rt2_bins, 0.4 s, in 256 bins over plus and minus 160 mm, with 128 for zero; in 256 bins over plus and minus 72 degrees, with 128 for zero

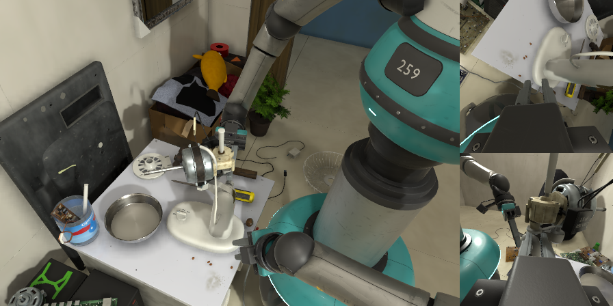R 222 -214 210, 51 86 -6, 86 -51 0, 15. L 238 -75 106, 12 -56 -82, -13 -83 54, 20. Camera 431 223 752, -32 -64 -70, -92 40 6

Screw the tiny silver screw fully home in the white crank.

0 126 129 128 128 129 82 208 128 128 128 128 128 128 192
